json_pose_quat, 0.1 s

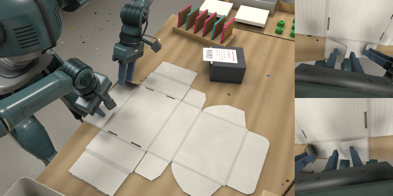R 369 -48 28, 0 37 -93, 1 -93 -37, 34. L 371 70 54, 0 -31 -95, -1 -95 31, 36. Base. Camera 777 -486 660, -35 61 -71, 87 50 0
{"right": {"position": [0.369, -0.048, 0.028], "rotation": [0.187, -0.982, -0.003, -0.002], "gripper": 0.034}, "left": {"position": [0.371, 0.070, 0.054], "rotation": [0.158, 0.987, -0.004, 0.002], "gripper": 0.036}, "base": [0.000, 0.000, 0.000]}

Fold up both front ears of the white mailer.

{"right": {"position": [0.369, -0.047, 0.015], "rotation": [0.191, -0.982, -0.003, 0.003], "gripper": 0.036}, "left": {"position": [0.371, 0.060, 0.035], "rotation": [0.187, 0.982, -0.003, 0.003]}}
